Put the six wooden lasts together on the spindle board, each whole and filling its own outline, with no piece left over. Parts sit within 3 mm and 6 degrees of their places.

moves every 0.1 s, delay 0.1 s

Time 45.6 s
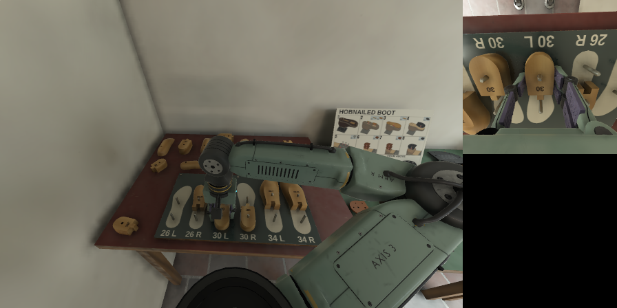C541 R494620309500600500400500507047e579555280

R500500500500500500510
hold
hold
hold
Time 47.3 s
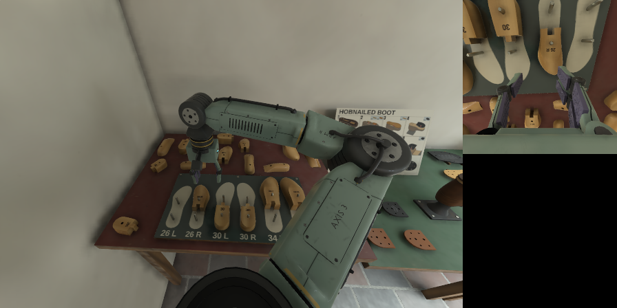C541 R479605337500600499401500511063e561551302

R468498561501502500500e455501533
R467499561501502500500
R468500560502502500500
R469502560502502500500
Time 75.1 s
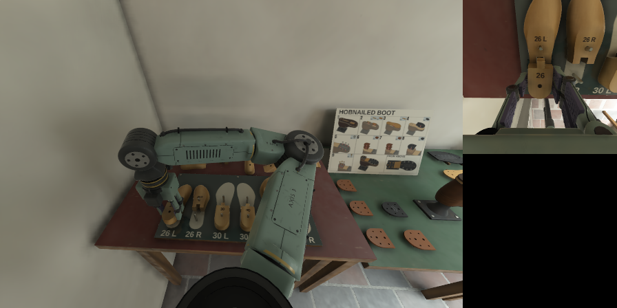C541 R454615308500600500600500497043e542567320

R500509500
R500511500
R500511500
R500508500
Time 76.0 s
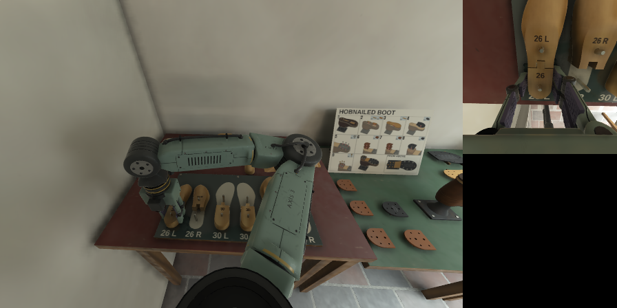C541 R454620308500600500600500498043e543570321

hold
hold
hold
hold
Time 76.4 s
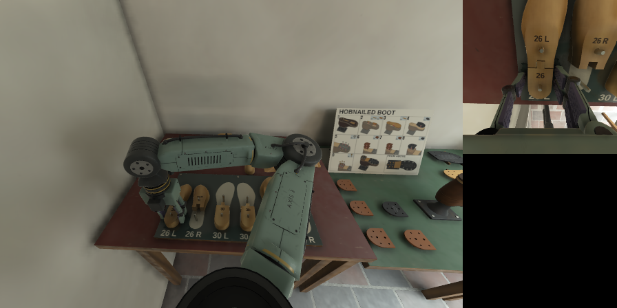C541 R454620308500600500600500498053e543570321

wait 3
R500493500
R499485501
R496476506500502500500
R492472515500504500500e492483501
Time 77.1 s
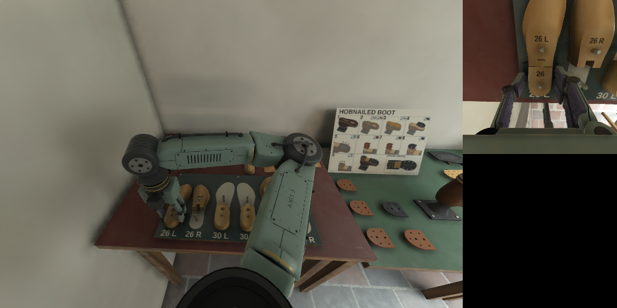C541 R454617309500600500600500498053e542569320

R483475530500509500500e485482504
R475481545500513500500e475486508
R470488554500516500500e470490510
R468491558500518500500e466491510
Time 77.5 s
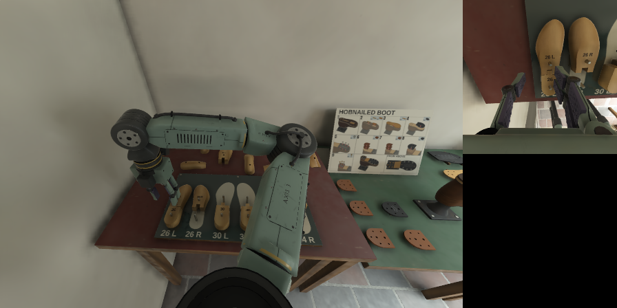C541 R447607320500600500599500486053e536563322

R467493560501518500500e462493510
R466496561501518500500e459496510
R467501560501518500500e456498509
R468504559502518500500e456501507
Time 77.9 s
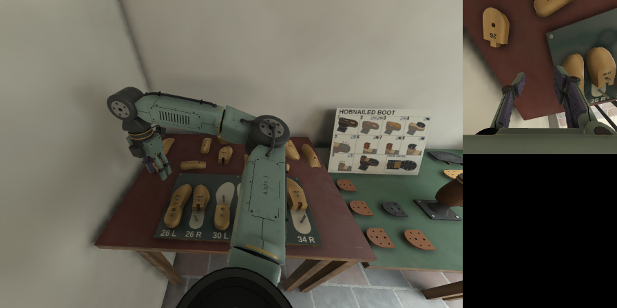C541 R434604344501600499593499462053e520560327

R471509552502516501500e459504505
R477512542502513501500
R486515526501508501500
R493515513501504500500
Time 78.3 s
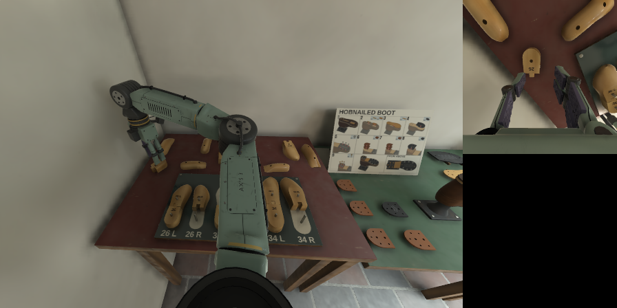C541 R422607365500600499582499442053e503561329

R498512504
R499507501
hold
hold
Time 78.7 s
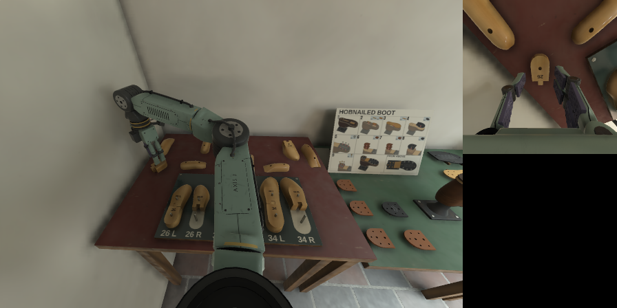C541 R420612369500600499580499439053e500564329

R500501500
hold
hold
hold
R500506500
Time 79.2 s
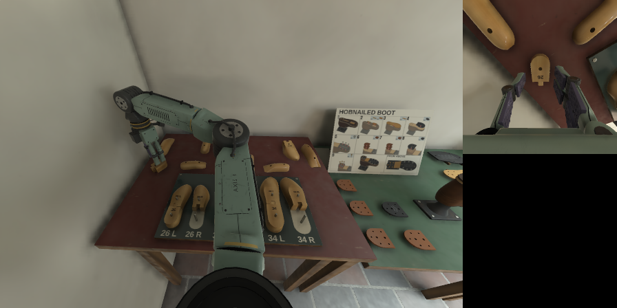C541 R420612369500600500580500440053e500564329

R500513500
R500521500
R500523500e504508501
R501521499
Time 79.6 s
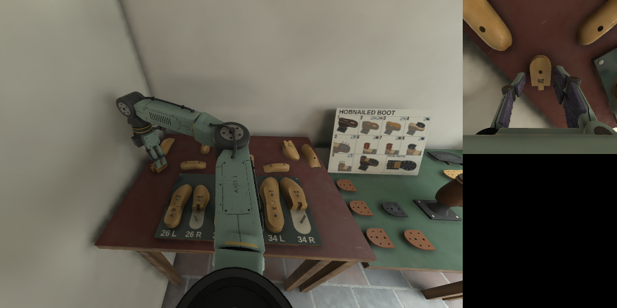C541 R420618369500600500580500440053e501567330

R500515500
R500508500
hold
hold
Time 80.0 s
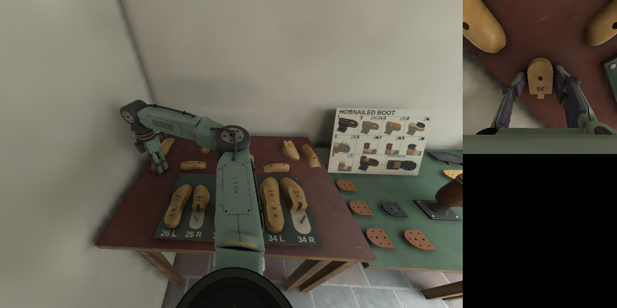C541 R420624369500600500580500440053e501569330

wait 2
R500500500500500500460
R500500500500500500460
R500500500500500500460
R500500500500500500460
R500500500500500500460
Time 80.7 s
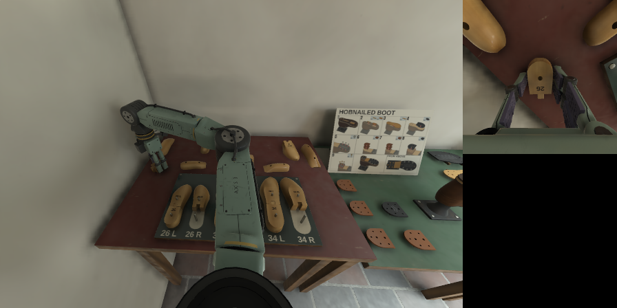C541 R420624369500600500580500440043e502569330

R500500500500500500490
R500497500500500500490
R500490500500500500490
R500480500
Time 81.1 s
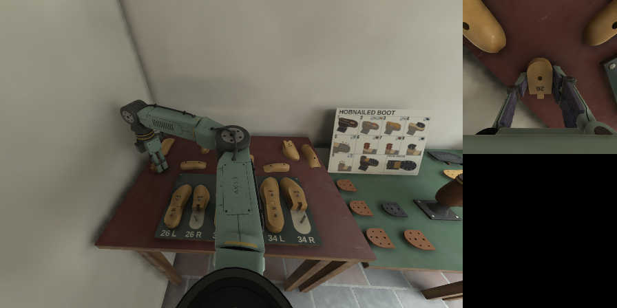C541 R420623369500600500580500440043e502569330

R501470499500502500500
R507468493500509500500e506482497
R515474483500520500500e520482496
R523481474500531500500e531484495
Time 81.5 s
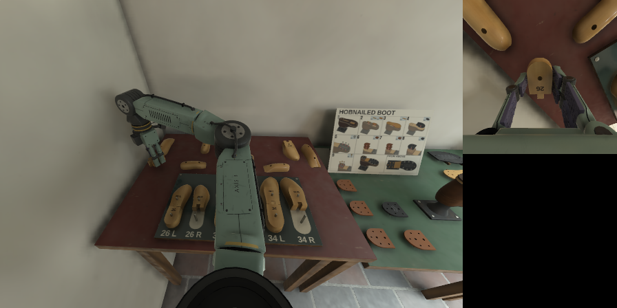C541 R421613367500600500576500436043e502564329

R527485469500538500500e537486493
R529489466499541500500e538486491
R531490464499543500500e538485489
R531492465499543500500e537484487
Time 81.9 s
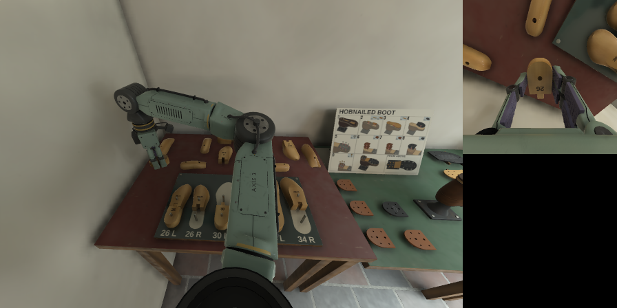C541 R431606356499600501536501407043e517557327

R531493465499543500500e536482484
R531495465498543500500e535483482
R531496464498544500500
R531496464499544500500e533497484
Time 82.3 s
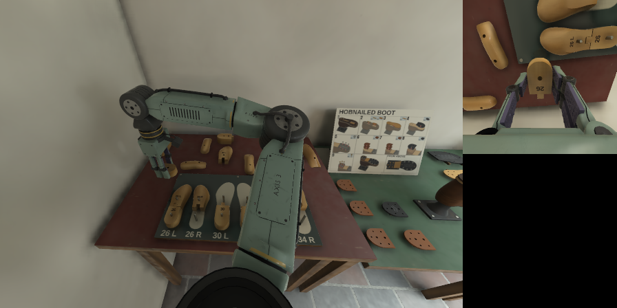C541 R444603341500600501477501403043e532551320

R531497464499543500500
R530498465499543500500e532503483
R530499465499543499500e530501482
R530501465499542500500e531497477
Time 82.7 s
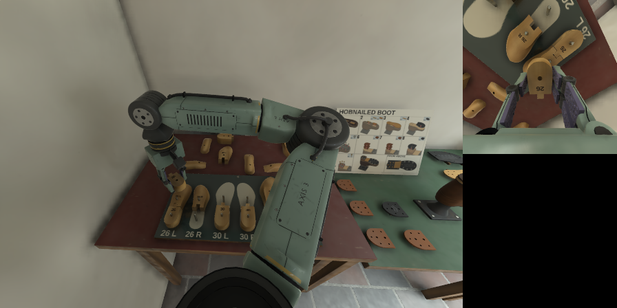C541 R457602327499600501425500434043e546549312

R531503465499542500500e531502477
R527506469499538500500e529505479
R522510474498532500500
R515513482499522500500
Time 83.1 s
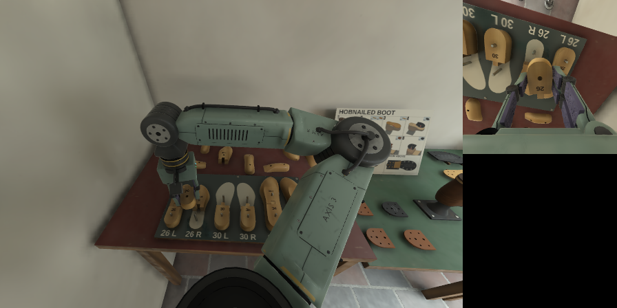C541 R469603313500600501401500487043e559550304

R507513491499511500500
R502512498
R500508501
R500504500
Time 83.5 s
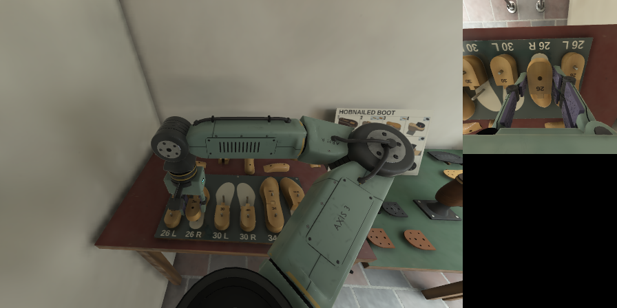C541 R473608308500600499400500507043e563550300

hold
R500500500
hold
hold
R500502499501501500500
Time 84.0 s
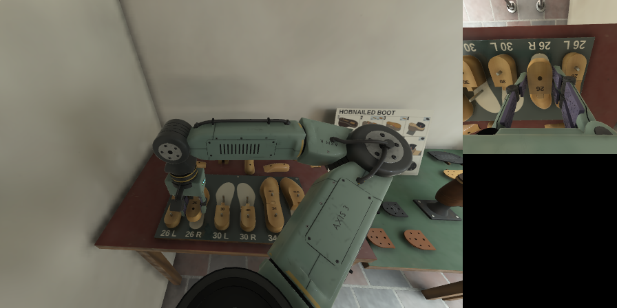C541 R473609308500600500400500507043e563550300

R500504499
R500505499
R500506500
R500506500
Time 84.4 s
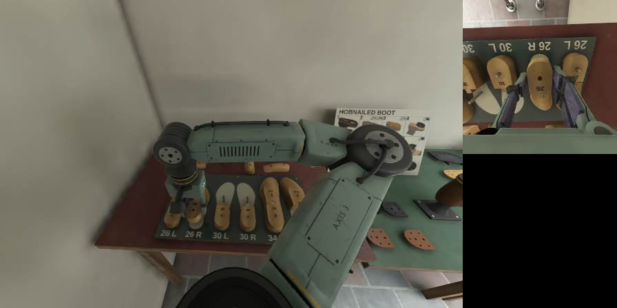C541 R473611308500600500400500508043e563551300

R500506500
R500504500
R500503500
hold
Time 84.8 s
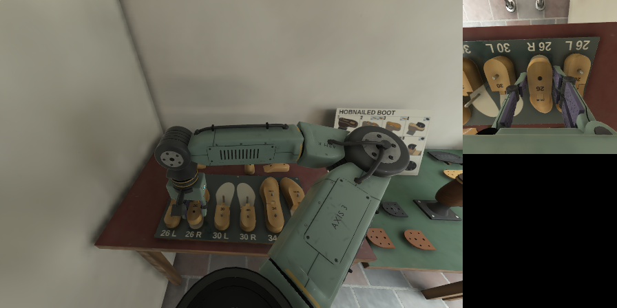C541 R473613308500600500400500508043e563552300

hold
hold
R501501500
R501502500
R500502500500499500500
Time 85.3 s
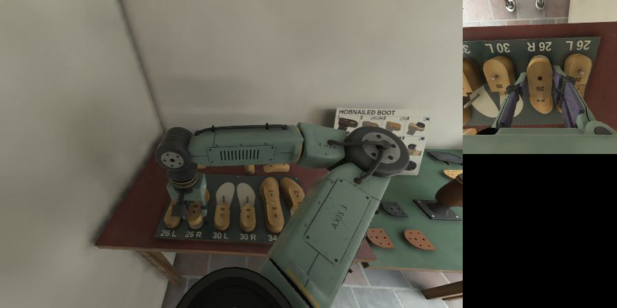C541 R473614308500600500400500508043e563552300

R500501500500498500500
R500500500500501500500
R500500500500504500500
R500502500
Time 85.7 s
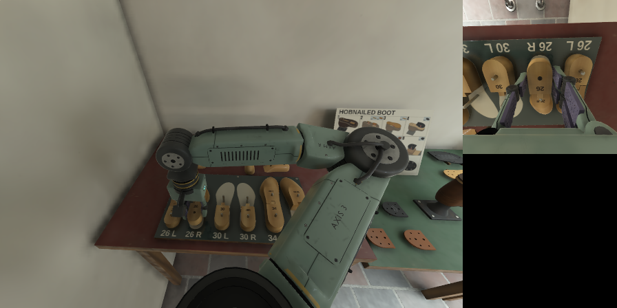C541 R473614308500600500400500509043e563552300

R500504500500500500500
R500507499500498500500
R500509499
R500511500
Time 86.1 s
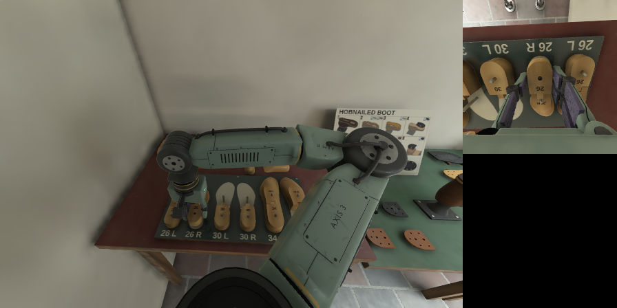C541 R473616308500600500400500509043e563553301

R500511500
R500508500
R500505500
hold
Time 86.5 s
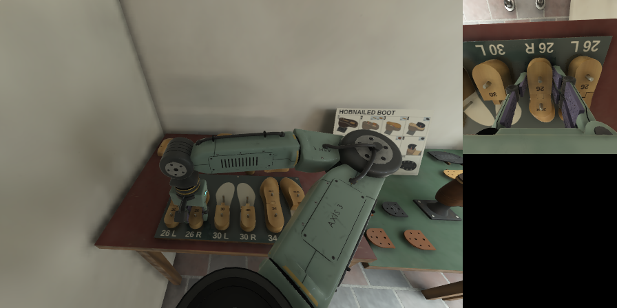C541 R473620308500600500400500508043e563555301

R500501500
hold
hold
R500501500500500500510
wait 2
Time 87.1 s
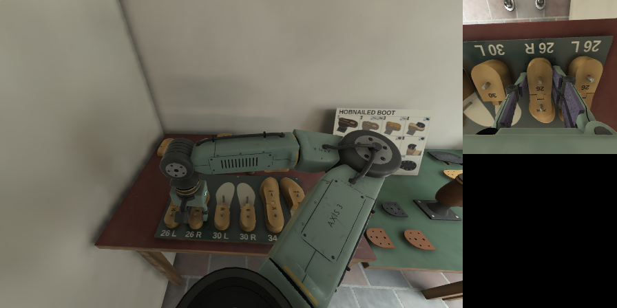C541 R473621308500600500400500508044e563555302

hold
hold
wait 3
R500493500500500500513
R500485501
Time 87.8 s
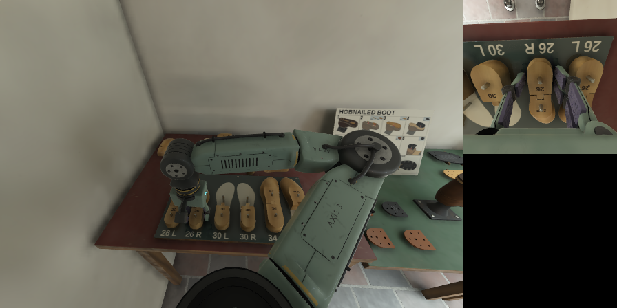C541 R473621308500600500400500508053e563555302

R502477505e501490494
R504473512500499500500e502490493
R507475528500498500500e503496495
R511481544500497500500e502502499
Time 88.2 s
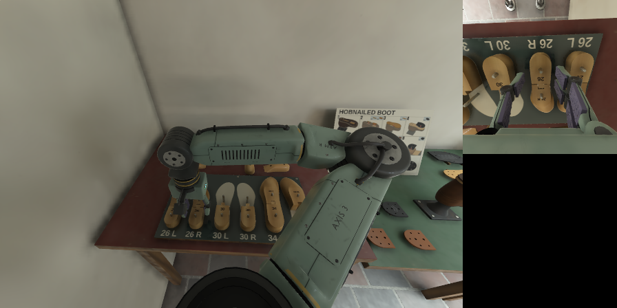C541 R474612310500600501400500508059e564552300

R515487556499497500500e500506503
R516491561500496500500e496507507
R517494564500496499500e494508510
R517496564501496499500e491507512
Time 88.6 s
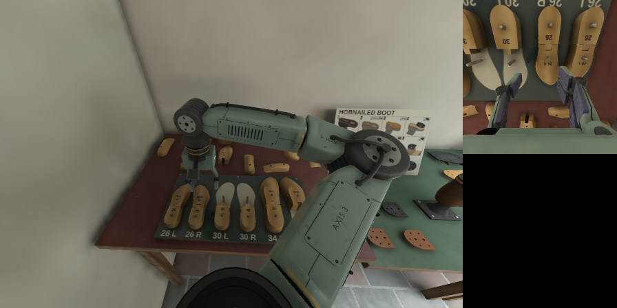C541 R479606331499600499400499503066e564554300

R517498564501497499500e488506514
R516500563501497500500e486506515
R516503564501496500500e483507517
R516506562501496499500e480508519
